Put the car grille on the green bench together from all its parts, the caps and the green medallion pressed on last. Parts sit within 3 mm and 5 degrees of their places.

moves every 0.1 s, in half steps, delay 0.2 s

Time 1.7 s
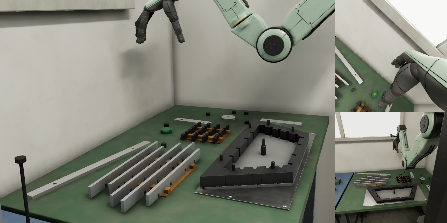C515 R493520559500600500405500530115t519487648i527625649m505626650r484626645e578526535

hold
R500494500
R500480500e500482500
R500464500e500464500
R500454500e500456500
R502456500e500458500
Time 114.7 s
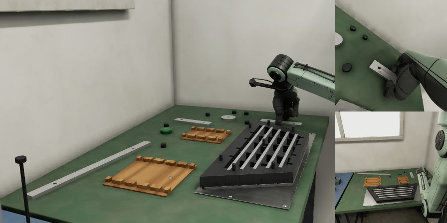C515 R601605590500600500550500587016t522530629i523579630m508552590r487548580e658564512

R500488498500498500500t500507498i501493498m500500496r500500497
R498476496500490500500m500500496r500500497
R496466490500482500500t500507498m500500496r500500497
R494458480500466500500m500500496r500501497
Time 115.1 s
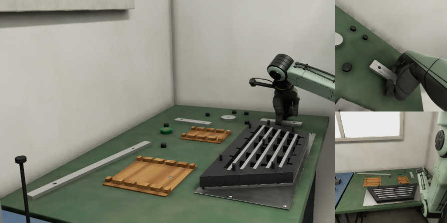C515 R601604590500600500549500587014t523532628i523579630m508552585r487549575e658564512

R492454472500452500500m500500496r500501497
R490454468500444502500
R488458464500438502500m500500497r500501497
R490466464500436500500
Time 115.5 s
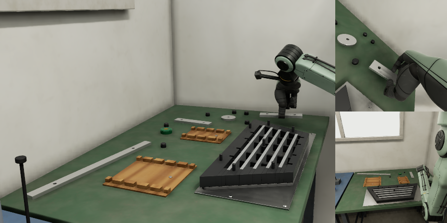C515 R600595586500600500526500597013t522533629i523579630m508553580r487549572e663565508

R490474464498436500500m500501498r500501497
R488484464498434502500
R488492464500434502500
R488498464500436502500
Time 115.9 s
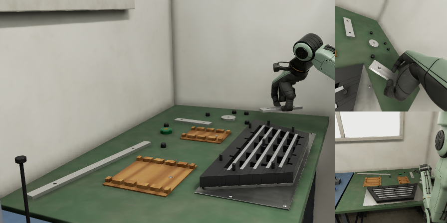C515 R597587578500600500478500597014t522533629i523579630m508553577r487550569e671566503

R488500464498436500500
R490502464498436500500
R488502464498436502500
R488502464496434502500
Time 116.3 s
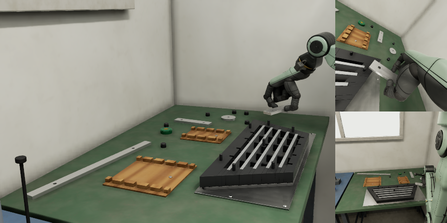C515 R595586570500600500434500575014t522533629i523579630m508554576r487551567e676566499

R488502464496434500500
R488502464498436500500
R488502464498436500500
R488500464498434500500
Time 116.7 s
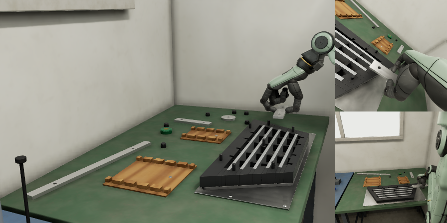C515 R592586562500600499406500533014t522533629i523579630m508554576r487551567e674566499

R488502464496434498500
R488502464496436498500
R488502466496438498500
R490504470498446498500
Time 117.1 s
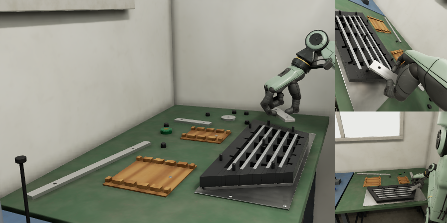C515 R589586554500600500401500484014t522533629i523579630m508554576r487551567e669566505

R492506476498458498500
R496506484498474498500
R498506492498486500500
R500504498498494500500
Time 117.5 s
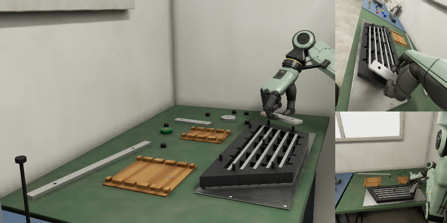C515 R587587547501600499416501446014t522533629i523579630m508554576r487551567e663565511

hold
hold
hold
hold
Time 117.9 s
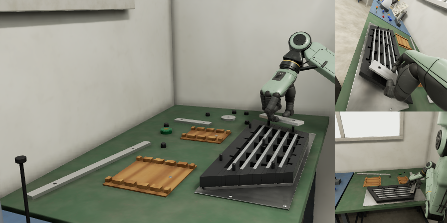C515 R587588546501600499419500441014t522533629i523579630m508554576r487551567e662565512

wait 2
R498504500498502500500
R498510500
R500510500
R500508500
R500506500
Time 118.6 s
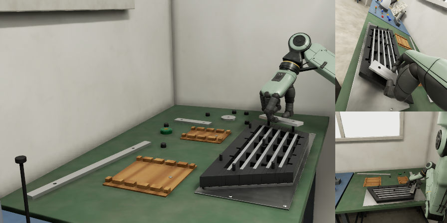C515 R586589546501600498419500442014t522533629i523579630m508554576r487551567e662565512

R500504500
R500504500
hold
R500504500
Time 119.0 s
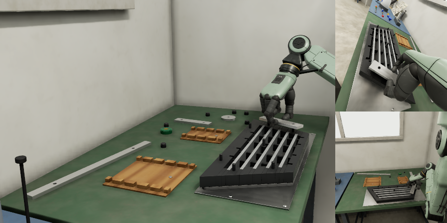C515 R586590546501600498419500442014t522533629i523579630m508554576r487551567e663565512

R500504498
R500508498502500502500
R500510500
R500514500
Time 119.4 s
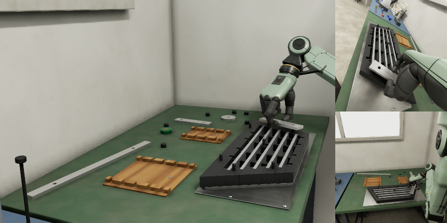C515 R586591546501600498419500442014t522533629i523579630m508554576r487551567e663565512

R500516500
R500510500
hold
hold
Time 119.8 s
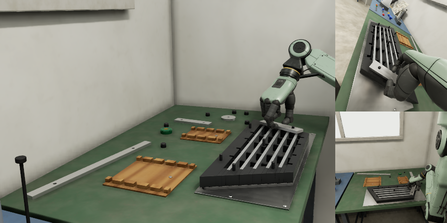C515 R586594546500600498419499442014t522533629i523579630m508554576r487551567e664565510

Rt501505499i501494498r500501500
R500498500t500502499i500498499
Rt500499500i500501500r500499500
Rr500499500
Rt500499500i500501500
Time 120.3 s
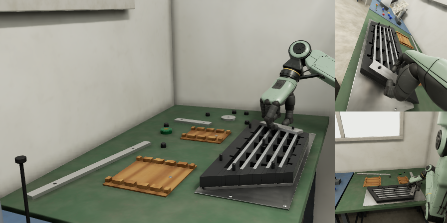C515 R586594546500600498419499442014t523533629i523579630m508554576r487551567e664565510

R500498500t500499500i500501500
R500494500t500496500i500503500
R500488500t500493500i499506500m500499504r500499504
R500478500t500495500i499505500m500500507r500499506
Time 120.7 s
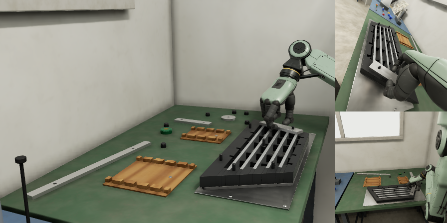C515 R586594546500600498419499442017t522531629i523581631m508554576r487550567e664565510

R500468500t500498500m500500507r500499506
R500460500m500500507r500499507
R500456500t500501500m500499506r500499506
R500464500500500500500m500499505r500499505
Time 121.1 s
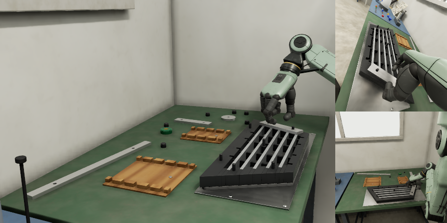C515 R586588546500600499419499442025t522526629i522586631m508553583r487549573e663565512

R500476498m500500503r500500503
R500488500
hold
R500500500
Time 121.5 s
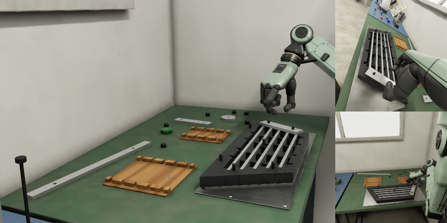C515 R586581546500600499419499442024t522526629i522586631m508552589r487548579e661564514

hold
B501500500
B508500500
B520500500
B533500500
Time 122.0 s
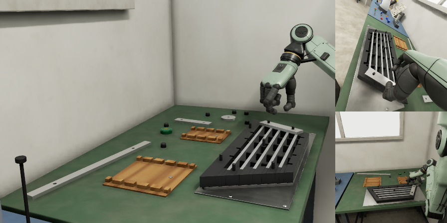C515 R586581546500600499419499442024t522526629i522586631m508552589r487548580e660564514

B543500500
B549500499
B550500499
B545500500
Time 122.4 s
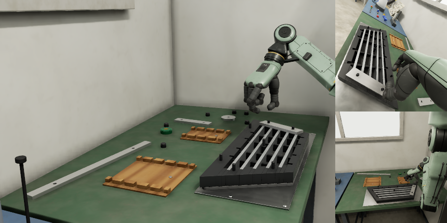C515 R571581551500600499419499442024t522526629i522586631m508552589r487548580e648564518

B536500500
B524500500
B511500500
hold
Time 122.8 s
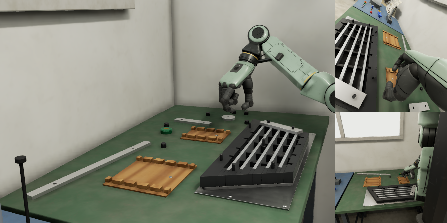C515 R553582557501600498419500442024t522526629i522586631m508552589r487548580e629564524

hold
hold
hold
hold
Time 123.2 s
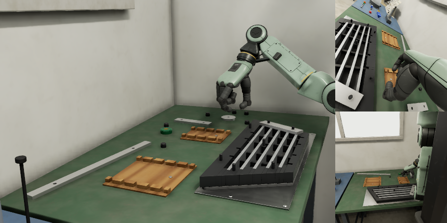C515 R553581557500600499419499442024t522526629i522586631m508552589r487548580e627564525

hold
hold
R492504512500496500500
R478510528500492500500
